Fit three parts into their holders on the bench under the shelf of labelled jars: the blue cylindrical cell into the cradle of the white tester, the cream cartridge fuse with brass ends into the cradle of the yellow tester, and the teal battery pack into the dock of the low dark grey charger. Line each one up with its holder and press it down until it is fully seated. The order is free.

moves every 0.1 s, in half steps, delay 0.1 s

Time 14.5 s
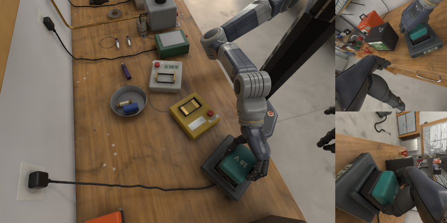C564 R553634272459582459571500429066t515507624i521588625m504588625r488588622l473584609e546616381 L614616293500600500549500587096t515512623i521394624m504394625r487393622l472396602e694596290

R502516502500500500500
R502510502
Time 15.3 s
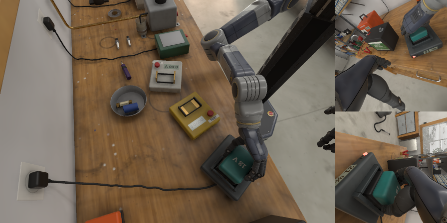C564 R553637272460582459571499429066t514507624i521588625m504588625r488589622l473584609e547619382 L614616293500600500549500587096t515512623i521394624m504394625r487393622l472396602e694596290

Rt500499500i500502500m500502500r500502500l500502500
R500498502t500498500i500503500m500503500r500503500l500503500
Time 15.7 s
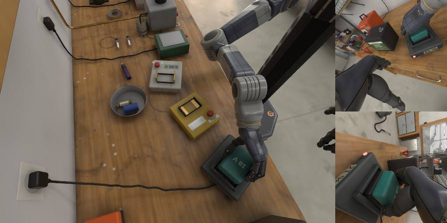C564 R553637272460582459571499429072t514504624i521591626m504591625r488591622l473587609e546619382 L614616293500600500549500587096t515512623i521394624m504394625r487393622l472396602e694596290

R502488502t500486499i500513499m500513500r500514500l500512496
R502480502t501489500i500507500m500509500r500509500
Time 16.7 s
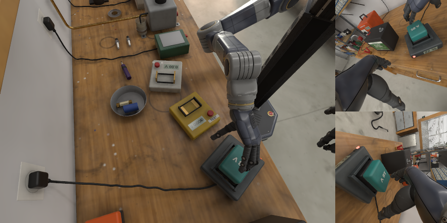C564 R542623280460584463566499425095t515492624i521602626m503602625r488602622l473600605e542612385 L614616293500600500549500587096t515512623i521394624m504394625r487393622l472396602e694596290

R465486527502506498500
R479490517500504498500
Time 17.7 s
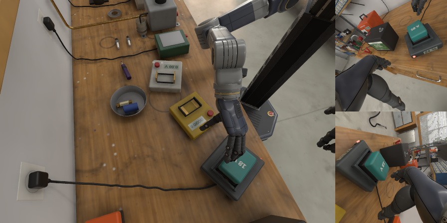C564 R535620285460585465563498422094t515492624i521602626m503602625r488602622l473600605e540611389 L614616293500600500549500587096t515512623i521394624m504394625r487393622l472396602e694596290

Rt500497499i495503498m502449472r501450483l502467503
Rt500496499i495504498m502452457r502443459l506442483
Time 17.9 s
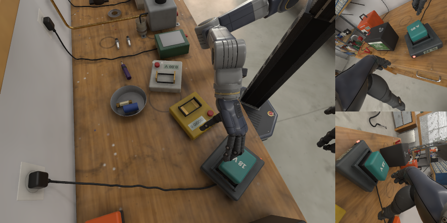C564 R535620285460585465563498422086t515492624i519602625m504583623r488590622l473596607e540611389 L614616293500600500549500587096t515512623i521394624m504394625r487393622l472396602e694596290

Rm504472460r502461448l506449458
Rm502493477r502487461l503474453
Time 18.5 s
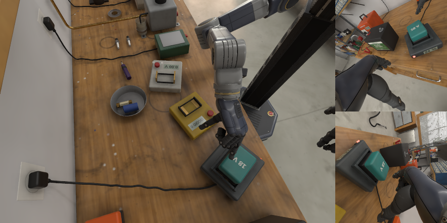C564 R535620285460585465563498422071t515488623i515604624m506543575r490540567l479539561e540611389 L614616293500600500549500587096t515512623i521394624m504394625r487393622l472396602e694596290

R475506519502506498500t500514501i499488501
R453514534502508496500t500513500i500492499e491504528
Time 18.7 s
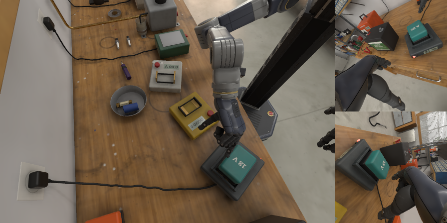C564 R533621286460585466562498421059t515495624i515595626m506543574r490540567l478539560e540612390 L614616293500600500549500587096t515512623i521394624m504394625r487393622l472396602e694596290

R434520548502510494500t500512500i500491499
R418524557502514492500t500513500i500489500
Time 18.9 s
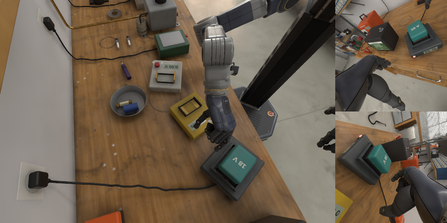C564 R527623290460586468559497419048t515504624i515590625m506543574r490540566l478539560e539612393 L614616293500600500549500587096t515512623i521394624m504394625r487393622l472396602e694596290

R412524561500516492500t500513500i500487500
R410522563500516492500t500511500i500488500e493506538
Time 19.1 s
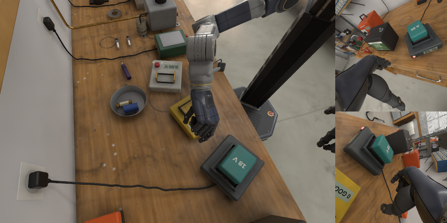C564 R517626297462588471554496416037t515511624i515583625m506543574r490540566l478539560e538614397 L614616293500600500549500587096t515512623i521394624m504394625r487393622l472396602e694596290

R410520563502514492500t500502500i500496500r500500499
R410514565502514494500t501513498i502486498m500500498r500500498l501501498
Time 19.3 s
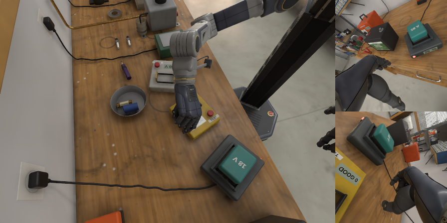C564 R507629304463589473549494413027t515518624i515575625m506543574r490540566l478539560e537615402 L613616293500600500549500587096t515512623i521394624m504394625r487393622l472396602e694596290

R410512565502516494500t500502500i500497500m500501500r500500499l501500500
R410514563502516492500t500502500r500500501
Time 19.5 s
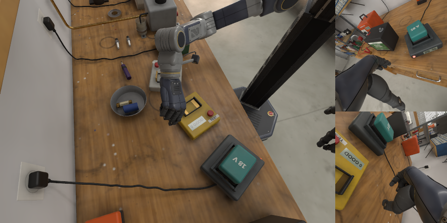C564 R496630311464590476544494410020t516522624i516570625m506543573r490540565l479539559e537615405 L613616293500600500549500587096t515512623i521394624m504394625r487393622l472396602e694596290

R412520561500516492500t500508499i500492499m500500499r500500499l500500499e492482512
R416526559500514494500t500499500i500502500m500500501r500500501l500501500
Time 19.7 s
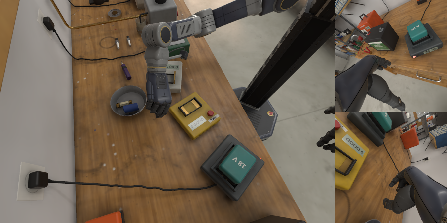C564 R486633318466592479538493408021t515522624i515571625m506544574r490540566l479539560e536614407 L613616293500600500549500587096t515512623i521394624m504394625r487393622l472396602e694596290

R422530557500514494500
R436530548500512494500m500500501r500500501l500500501
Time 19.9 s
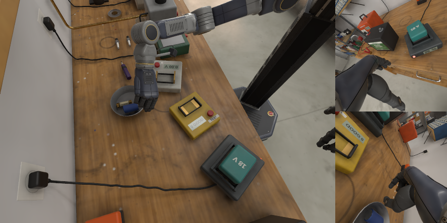C564 R476636325467592481533492406015t515525624i516568625m506544574r490540566l479539559e535612408 L613616293500600500549500587096t515512623i521394624m504394625r487393622l472396602e694596290

R449526536502510496500
R467518525
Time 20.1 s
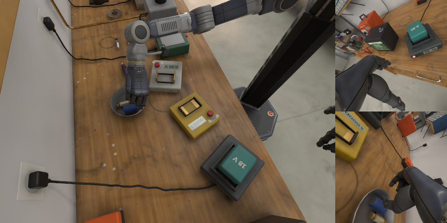C564 R469640330469593482528491405021t515522624i516572625m506544574r490540566l479539560e535610408 L613616293500600500549500587096t515512623i521394624m504394625r487393622l472396602e694596290

R481512515500504500500
R494504508
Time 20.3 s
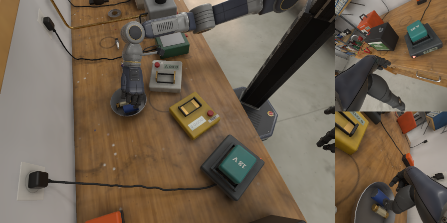C564 R466642332469594483527492404022t515521624i516572625m506544574r490540566l479539560e535609406 L613616293500600500549500587096t515512623i521394624m504394625r487393622l472396602e694596290

hold
hold
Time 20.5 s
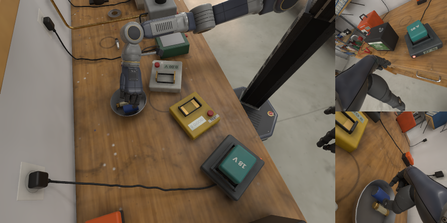C564 R465642333469594483526491404022t515521624i516572625m506544574r490540566l479539560e535608406 L613616293500600500549500587096t515512623i521394624m504394625r487393622l472396602e694596290

hold
hold
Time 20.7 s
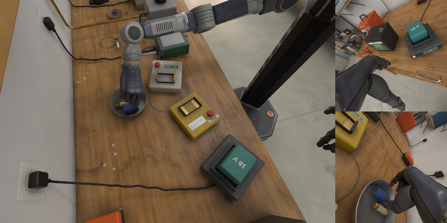C564 R465642333469594483526491404022t515521624i516572625m506544574r490540566l479539560e535609406 L613616293500600500549500587096t515512623i521394624m504394625r487393622l472396602e694596290

R504498500
hold
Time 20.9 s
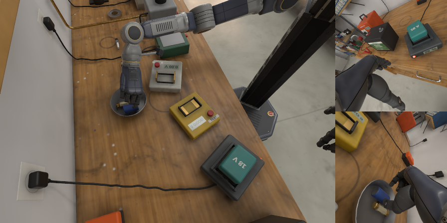C564 R465642333469594483526491404022t515521624i516572625m506544574r490540566l479539560e535609406 L613616293500600500549500587096t515512623i521394624m504394625r487393622l472396602e694596290

hold
R504498500
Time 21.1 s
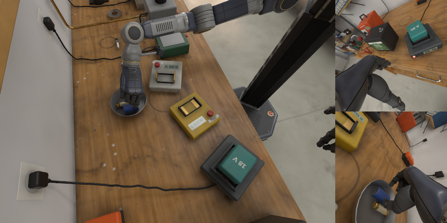C564 R465642333469594483526491404022t515521624i516572625m506544574r490540566l479539560e535609406 L613616293500600500549500587096t515512623i521394624m504394625r487393622l472396602e694596290

hold
hold
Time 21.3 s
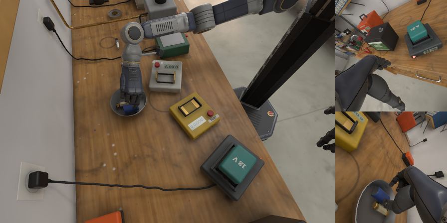C564 R465642333469594483526491404022t515521624i516572625m506544574r490540566l479539560e535609406 L613616293500600500549500587096t515512623i521394624m504394625r487393622l472396602e694596290

R504506500
R504516500500498500500
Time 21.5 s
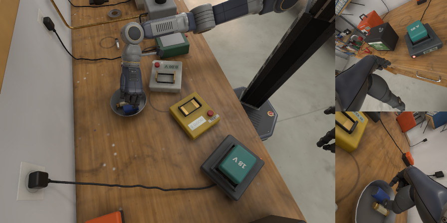C564 R465643333469594483526491404022t515521624i516572625m506544574r490540566l479539560e535609406 L613616293500600500549500587096t515512623i521394624m504394625r487393622l472396602e694596290

R504526502
R502530502
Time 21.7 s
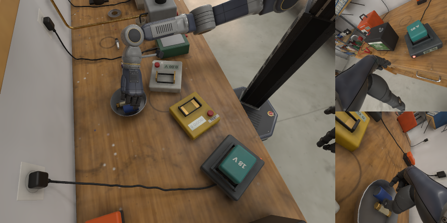C564 R465645333469594483527491404022t515521624i516572625m506544574r490540566l479539560e535609406 L613616293500600500549500587096t515512623i521394624m504394625r487393622l472396602e694596290

R502530500
R504524500
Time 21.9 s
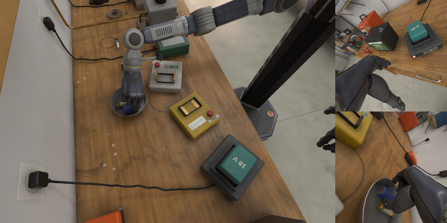C564 R465649333469594483527491404022t515521624i516572625m506544574r490540566l479539560e535611405 L613616293500600500549500587096t515512623i521394624m504394625r487393622l472396602e694596290

R504516500
R500516502t501499501i499500500
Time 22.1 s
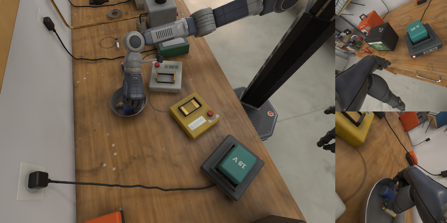C564 R465651333469594483527491404021t514522624i516572625m506544574r490540566l479539560e536612405 L614616293500600500549500587096t515512623i521394624m504394625r487393622l472396602e694596290

R498508498
R498502496
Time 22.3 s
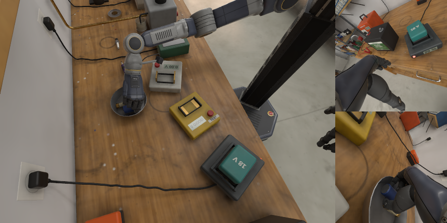C564 R465653333469594483527491404022t515521624i515572625m506544574r490540566l479539560e536612404 L613616293500600500549500587096t515512623i521394624m504394625r487393622l472396602e694596290

R500496498
R500494500
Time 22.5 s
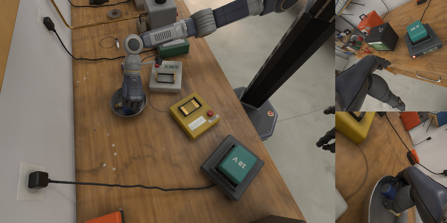C564 R464653332470594483527491404022t516521625i515572625m506544574r490540566l479539560e536611403 L613616293500600500549500587096t515512623i521394624m504394625r487393622l472396602e694596290

hold
hold
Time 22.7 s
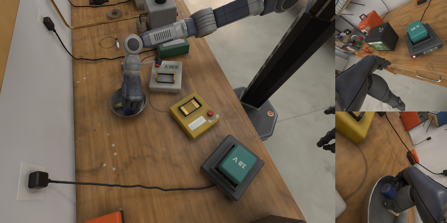C564 R464653332469594483527491404022t516521625i515572625m506544574r490540566l479539560e536610403 L614616293500600500549500587096t515512623i521394624m504394625r487393622l472396602e694596290

Rt498501499
hold
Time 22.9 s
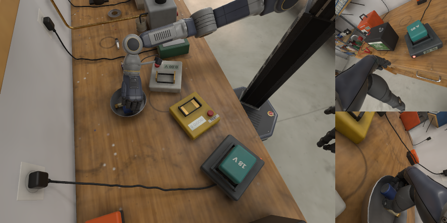C564 R464653332469594483527491404022t516521625i515572625m506544574r490540566l479539560e536610402 L613616293500600500549500587096t515512623i521394624m504394625r487393622l472396602e694596290

Rt498505499i500496500
Rt499504500
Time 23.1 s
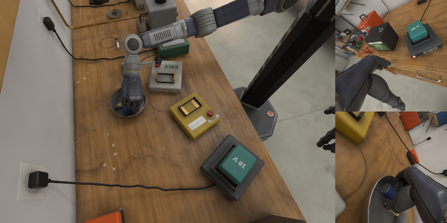C564 R464653332469594483527491404021t516522624i515572625m506544574r490540566l479539560e536610403 L613616293500600500549500587096t515512623i521394624m504394625r487393622l472396602e694596290

Ri500496500
Rt499503500i500501500
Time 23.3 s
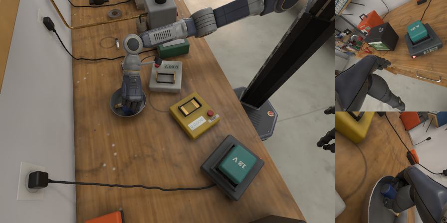C564 R464653332469594483527491404017t516525624i515570625m506544574r490540566l479539560e536610403 L613616293500600500549500587096t515512623i521394624m504394625r487393622l472396602e694596290

Rt499503500i500501500
R504498502t499504500
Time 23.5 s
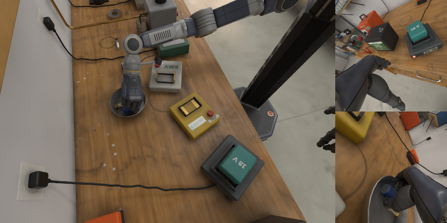C564 R464653332469594483527491404016t516526624i515570625m506544574r490540566l479539560e536610402 L613616293500600500549500587096t515512623i521394624m504394625r487393622l472396602e694596290

Rt500505499i501493499m500500499r500500499l500500499
Rt500509498i501488498m500500497r500500497l501500497
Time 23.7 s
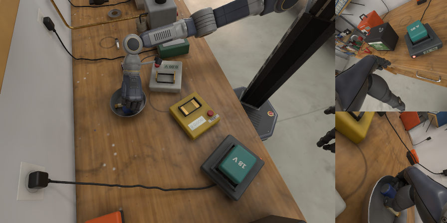C564 R464653332469594483527491404015t515527624i515571625m506544574r490540566l479539560e536610403 L613616293500600500549500587096t515512623i521394624m504394625r487393622l472396602e694596290

R504496500
R504488500t500510498i501488498m500500497r500500497
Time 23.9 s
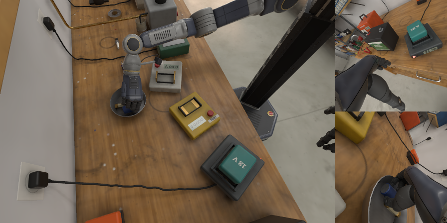C564 R464653332469594483527491404014t515527624i515569625m506544572r490540564l479539558e536610403 L613616293500600500549500587096t515512623i521394624m504394625r487393622l472396602e694596290

R504476502m500500497r500500497l501500498
R510454508500502502500m500500497l500500498
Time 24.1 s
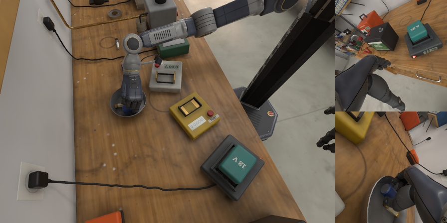C564 R464652332470594483527491404014t515527624i515568626m507544571r490540563l479539557e536610403 L613616293500600500549500587096t515512623i521394624m504394625r487393622l472396602e694596290

R519434517500504502500t501511497m500500497r500500497l500500498e495500542
R535428531502508500500t501514496i502488496m500500497r500500497l500500498
